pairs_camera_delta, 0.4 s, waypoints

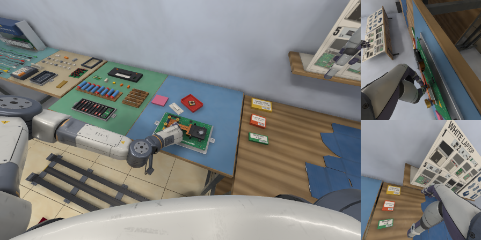R 416 -146 351, 0 59 81, 73 -55 40, 96, tips 15 -12 123, 21 106 124, 4 106 125, -13 107 122, -28 104 102. L -30 39 601, -2 -40 92, -100 2 -2, 0, tips 17 -41 122, 16 -59 124, 6 -45 62, -10 -43 56, -22 -42 51. Base. Head -5 54. Camera 564, 0 -59 -81

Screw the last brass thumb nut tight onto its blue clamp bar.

R: position x=+1 y=+0 z=+2 rotation rx=-0.1 ry=+0.0 rz=+0.0 | L: position x=+2 y=-5 z=+3 rotation rx=+0.2 ry=+7.0 rz=+9.7 thumb thumb_x=+6 thumb_y=-42 thumb_z=-29 index index_x=+10 index_y=+46 index_z=-32 middle middle_x=+0 middle_y=+0 middle_z=+0 ring ring_x=+0 ring_y=+0 ring_z=+0 little little_x=+0 little_y=+0 little_z=+0 | base forward=+0 left=+0 turn_left=+0.0
